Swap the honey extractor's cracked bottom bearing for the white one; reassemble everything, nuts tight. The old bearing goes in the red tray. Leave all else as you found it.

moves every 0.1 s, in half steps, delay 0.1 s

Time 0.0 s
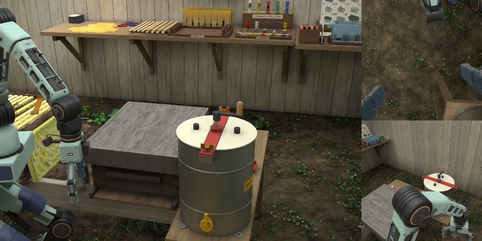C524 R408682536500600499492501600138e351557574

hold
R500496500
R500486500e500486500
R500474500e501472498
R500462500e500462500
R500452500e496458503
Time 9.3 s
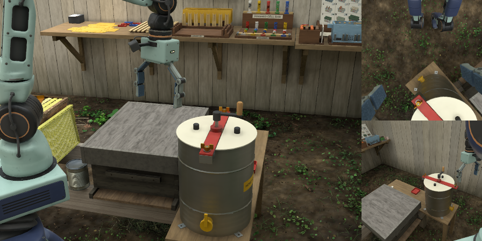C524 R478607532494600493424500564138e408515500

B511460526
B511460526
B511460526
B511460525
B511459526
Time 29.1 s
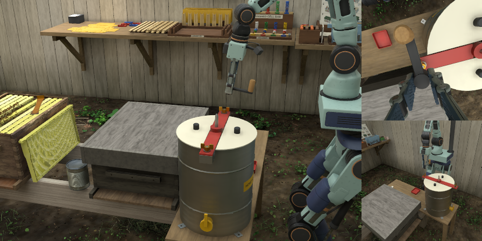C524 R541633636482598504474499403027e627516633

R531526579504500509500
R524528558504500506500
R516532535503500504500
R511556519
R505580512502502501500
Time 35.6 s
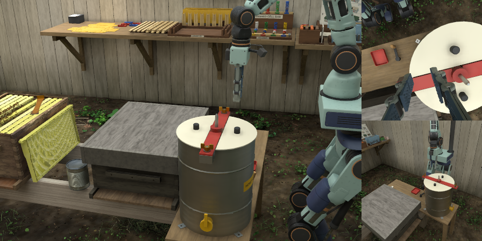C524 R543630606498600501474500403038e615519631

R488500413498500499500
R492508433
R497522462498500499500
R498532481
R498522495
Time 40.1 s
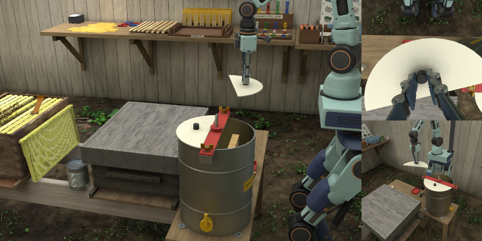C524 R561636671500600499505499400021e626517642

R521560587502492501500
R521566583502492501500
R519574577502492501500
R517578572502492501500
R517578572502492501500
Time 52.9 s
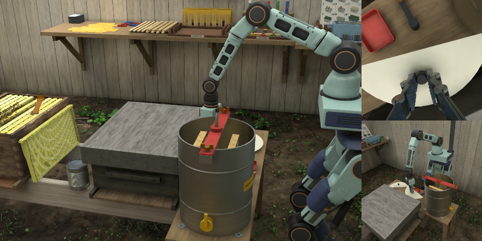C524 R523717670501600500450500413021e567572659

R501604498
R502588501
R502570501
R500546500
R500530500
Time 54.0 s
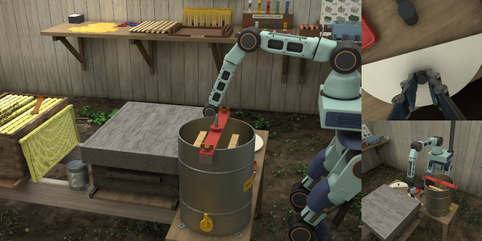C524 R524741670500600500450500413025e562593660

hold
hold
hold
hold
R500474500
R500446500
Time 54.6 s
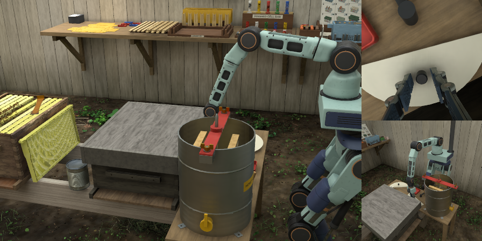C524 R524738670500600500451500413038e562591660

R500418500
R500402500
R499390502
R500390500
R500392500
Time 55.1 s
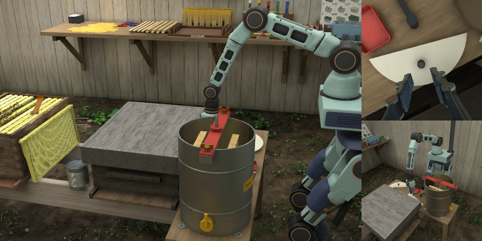C524 R524712670499600500450499413038e569568659

R500392500
R498390499
R499392497
R500392496e547436488
R502392492499504497500e547440483
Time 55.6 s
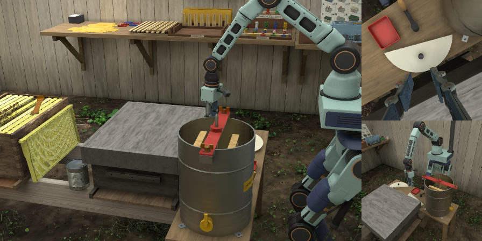C524 R524682670499600500450499413038e581547655

R504398488499530497500e542444470
R502406483501560498497e536450460
R501422485501582498497e527460456
R503436486499592497500
R504444484499596497500
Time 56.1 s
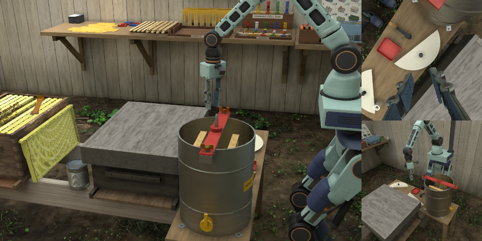C524 R525657665500600500407500462035e590534644

R505446482501598498500
R506448476501600498500
R506450471501600498497
R508454466501600498500
R510458463501598498500
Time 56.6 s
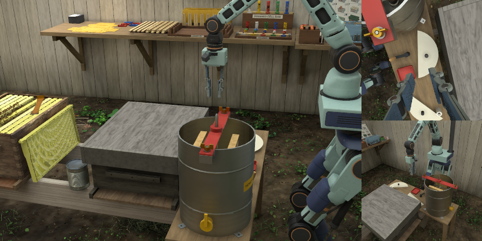C524 R527644659500600500410500544032e596528633

R510462458500598500500
R510466454500598500500
R512472450501598498500
R512478450501594498496
R511484461501570498500
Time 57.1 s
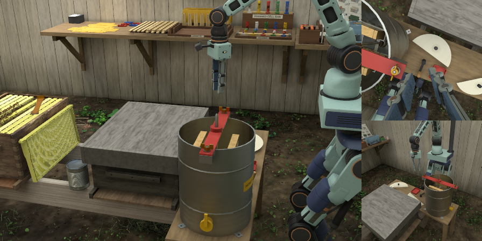C524 R530635646500600500480500598029e603524623

R507490472500544500500
R505494478500530500500
R505494478500528500500
R506494476501528498500
R506494479501528498500e503506454
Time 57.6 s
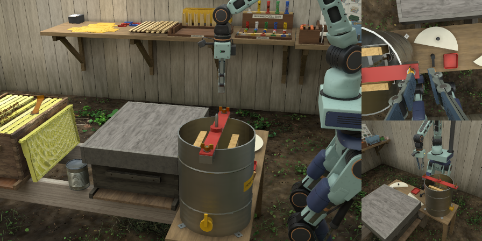C524 R532633638500600500516500599028e607523619

R507492472500522500500e503512428
R508488462500514500500e508512423
R507490470500508500500e509508448
Re503504477
hold
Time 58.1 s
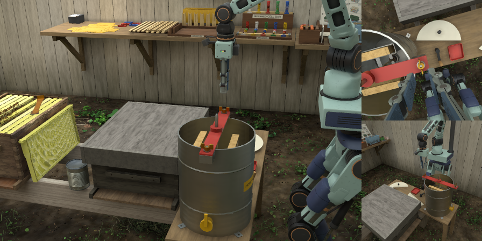C524 R534631632500600500526500597028e608525604

hold
R501524498e489510486
R501550498e475522469
R501566498e466532460
R501568498e465532467
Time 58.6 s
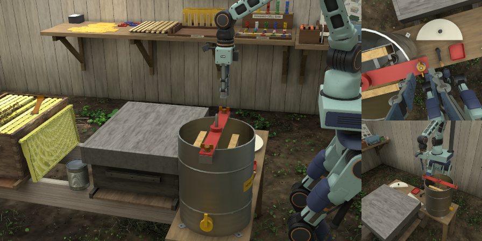C524 R534642632500600499526500597028e603529599

R501554498
R500536500
R500516500
R500504500
R500500500
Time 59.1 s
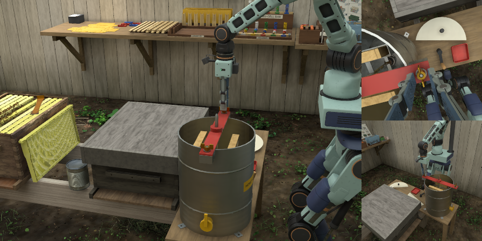C524 R534649631500600500526500597028e599533597

R500500500500500500472
hold
hold
hold
hold
hold
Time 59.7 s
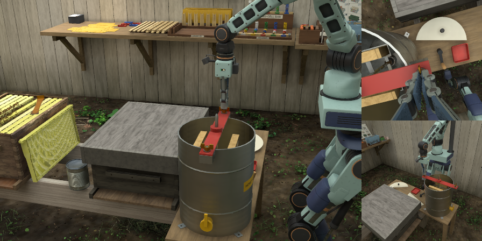C524 R534649631500600499526501597003e599533597

hold
hold
hold
hold
R501498503500452500500
R502498501500402500500
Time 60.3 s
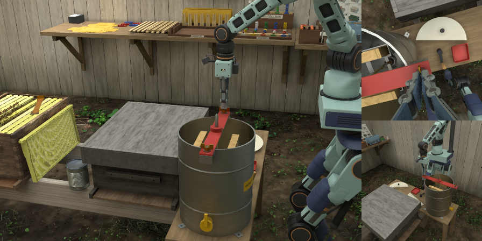C524 R534649631500600499522501598003e599532598

R502498501500382500500
R500498500500382500500
R500498500498382499500
R500498500498382499500
R500498500498380499500
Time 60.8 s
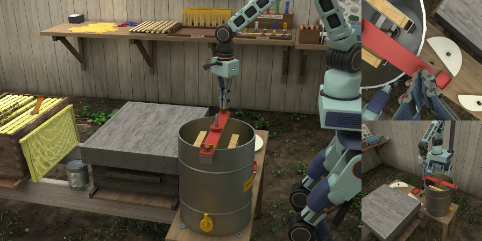C524 R534649631500600500423500564003e601528609

R500498500498382499500
R500498500498382499500
R501498498497382501500
R501498498497380501500
R501498498498382499500e502496521
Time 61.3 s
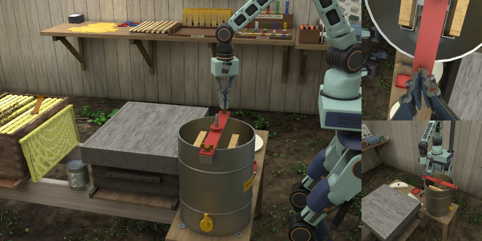C524 R534648632499600501414500449003e602525618

R501498498498384499500
R501498498498382499500
R501498498498382499500
R501498498498382499500
R501498498499380497500
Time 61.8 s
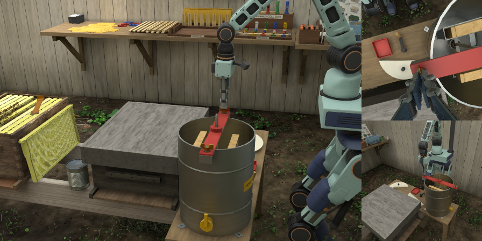C524 R534648632499600500496500400003e602525624

R501498498499382497500
R501498498498382499500
R501498498498382499500
R501498498500382500500
R502498496500382500500e502500514
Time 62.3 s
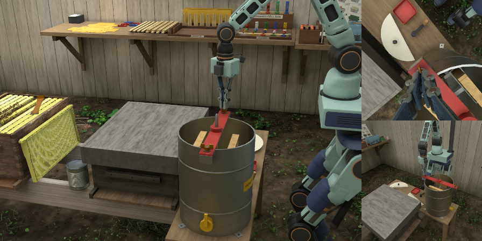C524 R534648632500600500588500452003e603525631

R502498496498382499500
R500498496498382499500
R500498496497382501500
R500496496497382501500
R500496496497382501500
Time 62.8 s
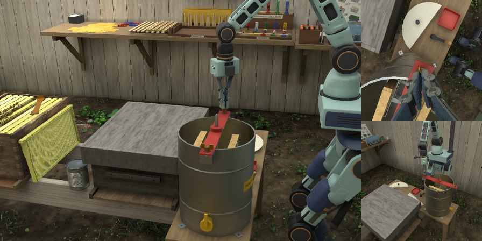C524 R534648632500600501582500558003e603525637

R500496496497386501500
R500496496497406501500
R500496496498426499500
R500496496498436499500
R500496496497444501500e500508540
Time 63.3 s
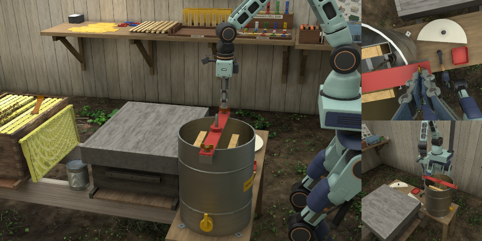C524 R534648632500600501507499600003e603526642

R500496496497470501500
hold
hold
R498496495500500500536
hold
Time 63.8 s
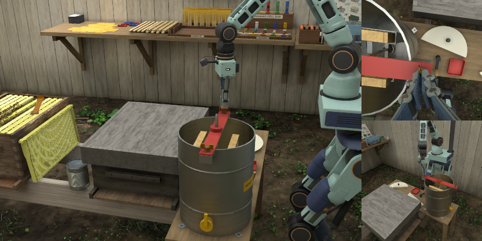C524 R534649632500600500488500599003e603527647

hold
hold
hold
hold
R502500501500516500510
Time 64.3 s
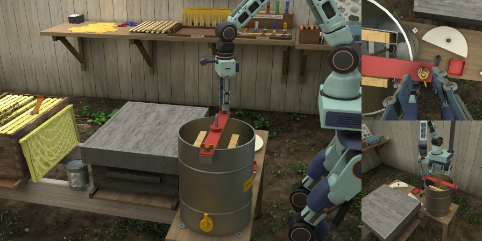C524 R534648631500600500488500599042e603527646

R502500501500560500500
R500500500500600500500
R500502500501616498500
R500502500501618498500
R500500500500620500500
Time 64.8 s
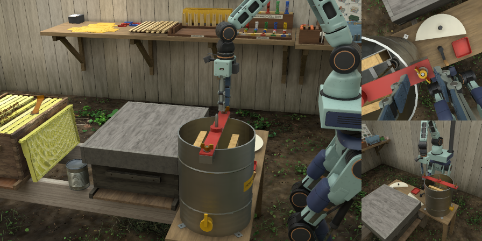C524 R534648632500600500558500581052e603525641

R500500500500620500500
R500500500501618498500
R500500500501618498500
R500500500501618498500
R502500501500618500500
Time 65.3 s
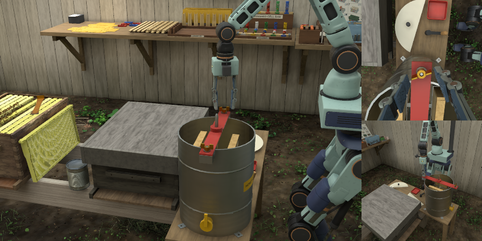C524 R534648631500600500598500483052e602525634

R500500500500618500500
R500500500501620498500
R499502502501620498500
R499502502503618499500
R500500500503618499500
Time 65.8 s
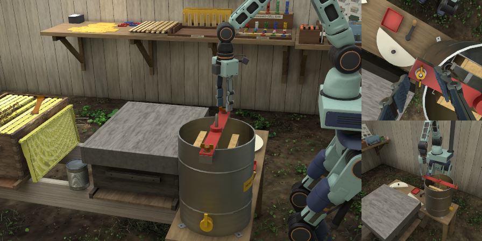C524 R534648632500600500516500401052e602525628

R501500498500618500500
R500500500500618500500
R501500503500620500500
R500500500502618501500
R500500500503618499500
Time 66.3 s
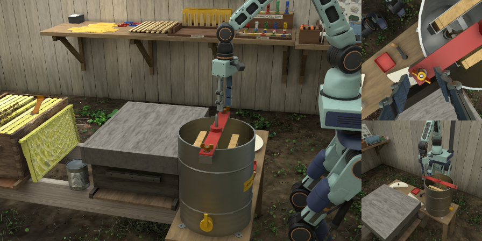C524 R534648632500600500425500434052e602525621

R500500500501618498500
R499502502500618500500
R500500500502620501500
R500500500502620501490
R500500500502620501500
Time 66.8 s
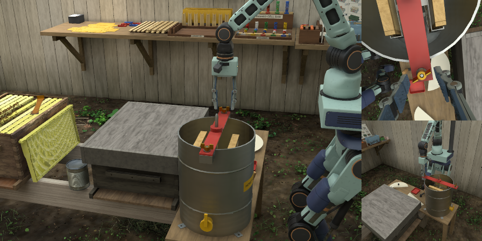C524 R534648631500600500413500549051e601526614

R501500503500618500473
R502500501500618500500
R500500500500604500468
R500502500502560501500
hold
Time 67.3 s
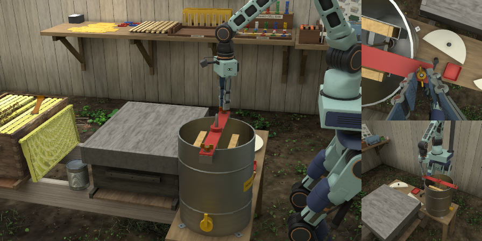C524 R534648631500600500485500599013e601528607

R500500500500502500500
hold
hold
R500498500500484500500
R500498500500440500500
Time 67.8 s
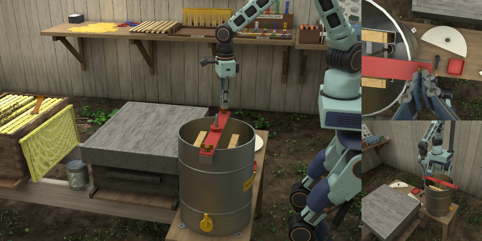C524 R534649631500600500487500599003e601528607

R500496500500400500500
R500496500498384499500
R500496500498380499500
R501496498500378500500
R501496498500380500500
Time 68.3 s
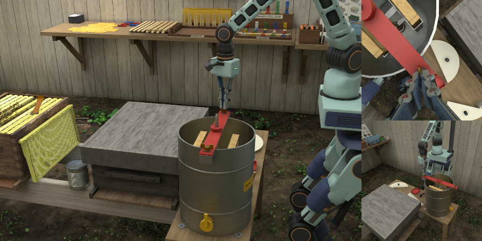C524 R534648632500600500411500546003e602526615

R501496498498380499500
R501496498498380499500
R501496498498382499500
R501496498498380499500
R501496498498380499500
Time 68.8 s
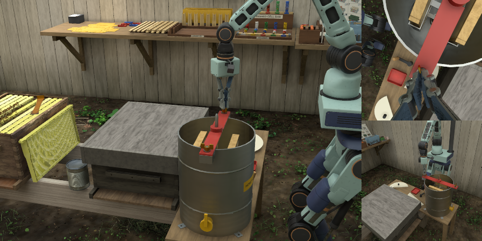C524 R534648632500600501427500431003e602525623

R502496496498382499500
R502496496498382499500
R502496496498380499500
R502496496498380499500
R502496496498382499500e501502516
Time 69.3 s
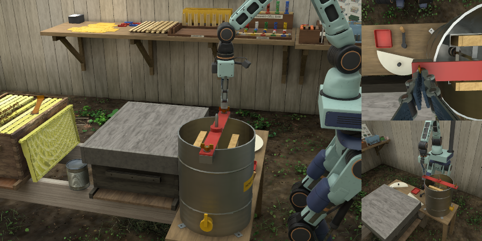C524 R534648632499600501519501402003e603524630

R502496496498380499500
R502496496498382499500
R502496496498380499500
R502496496500380500500
R502494496499380502500
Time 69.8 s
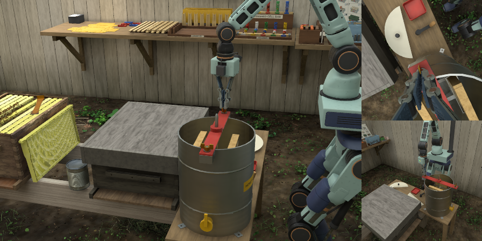C524 R534648632500600500597500475003e603525635

R500494496498380499500
R500494496498380499500
R500494496497380501500
R500494496497380501500
R500494496497380501500
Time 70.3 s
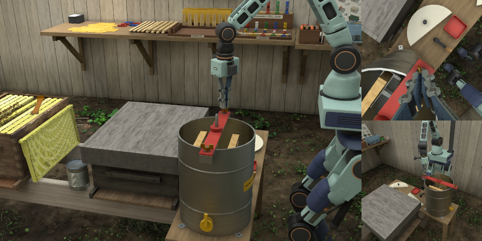C524 R534648632500600501564499577003e603526642

R500494496497382501500
R498494495497394501500
R498494495497440501500e501506528
R498494495497482501500
hold
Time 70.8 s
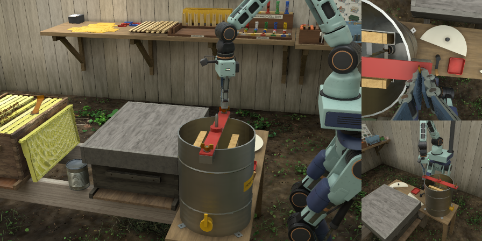C524 R534649632500600501488499599003e603527649

hold
R498494495500500500536
hold
hold
hold
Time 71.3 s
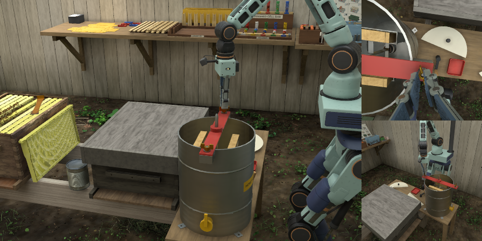C524 R534648631500600501487499599030e603527649

hold
hold
R500500500498516499510
R500500500498560499500
R500500500500600500500
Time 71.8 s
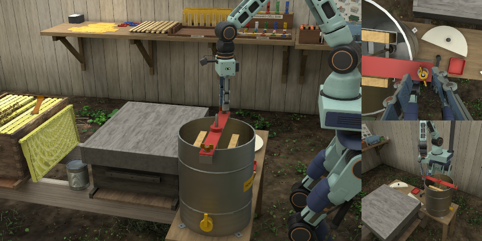C524 R534648631500600500498500600049e603527648

R502500501503616499500
R502500501501618498500
R500502500500620500500
R500502500501620498500
R500500500501618498500
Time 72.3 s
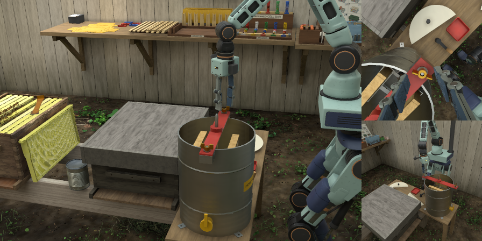C524 R534648631500600500588501548052e603525640

R500500500501620498500
R500500500501618498500
R500500500501618498500
R500500500502620501500
R502500501502618501500
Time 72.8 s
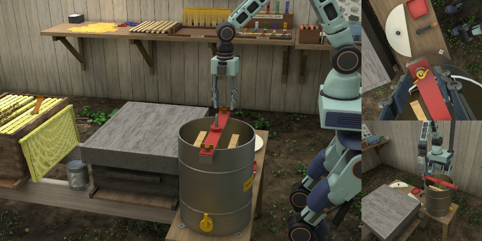C524 R534648631500600500581500442052e603525633

R502500501501618498500
R499502502501620498500
R500502500500620500500
R500500500500618500500
R500500500501616498500
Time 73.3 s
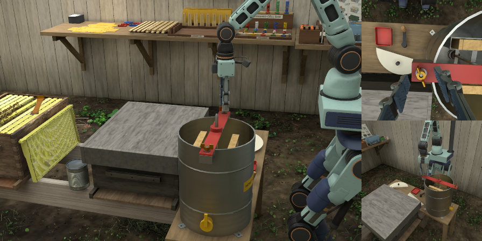C524 R534648631500600500472500404052e603524627

R500500500501618498500
R500500500502618501500
R502500501502620501500
R500500500500620500500
R499500502500620500500
